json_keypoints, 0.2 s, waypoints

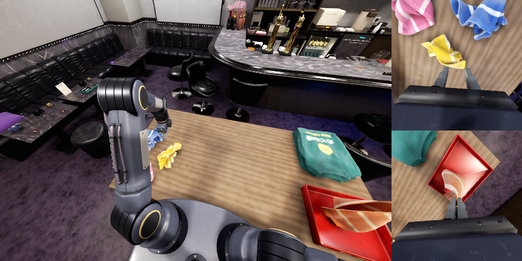R 301 -657 332, 0 0 -100, -75 -66 0, 4. L 491 319 193, 0 0 -100, 98 19 0, 40. Base. Camera 47 17 820, 63 16 -76, 25 -97 0
{"right": {"points": [300.7, -657.7, 451.5, 309.9, -649.7, 331.6, 292.2, -665.2, 331.5]}, "left": {"points": [491.7, 319.0, 312.9, 520.7, 324.3, 192.8, 461.9, 313.0, 193.0]}, "base": [0.0, 0.0, 0.000]}

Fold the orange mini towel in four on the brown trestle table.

{"right": {"points": [301.0, -642.6, 491.4, 311.0, -633.8, 371.4, 291.3, -650.8, 371.3]}, "left": {"points": [491.7, 319.1, 313.0, 520.7, 324.2, 192.9, 461.8, 312.9, 193.1]}}
